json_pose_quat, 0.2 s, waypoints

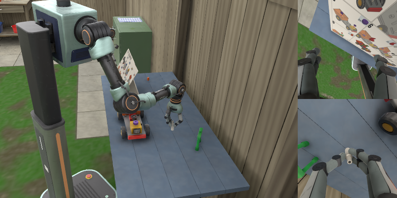R 433 -401 897, 1 0 -100, -27 96 0, 5, tips 0 -11 145, 12 10 146, -12 12 146. L 514 334 990, 0 0 -100, 0 -100 0, 126, tips 0 75 145, 12 -74 147, -12 -74 147. Base. Camera -511 -1202 1778, 59 63 -51, 75 -67 4
{"right": {"position": [0.433, -0.401, 0.897], "rotation": [0.003, -0.138, 0.990, 0.002], "gripper": 0.005, "thumb": [0.000, -0.011, 0.145], "index": [0.012, 0.010, 0.146], "middle": [-0.012, 0.012, 0.146]}, "left": {"position": [0.514, 0.334, 0.990], "rotation": [0.001, -1.000, 0.001, 0.001], "gripper": 0.126, "thumb": [0.000, 0.075, 0.145], "index": [0.012, -0.074, 0.147], "middle": [-0.012, -0.074, 0.147]}, "base": [0.000, 0.000, 0.000]}

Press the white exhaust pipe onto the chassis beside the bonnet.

{"right": {"position": [0.398, -0.355, 0.920], "rotation": [0.004, -0.009, 1.000, 0.009], "gripper": 0.000, "thumb": [0.000, 0.004, 0.137], "index": [0.012, -0.003, 0.140], "middle": [-0.012, -0.003, 0.140]}, "left": {"position": [0.514, 0.335, 0.990], "rotation": [0.000, -1.000, 0.001, 0.001]}}
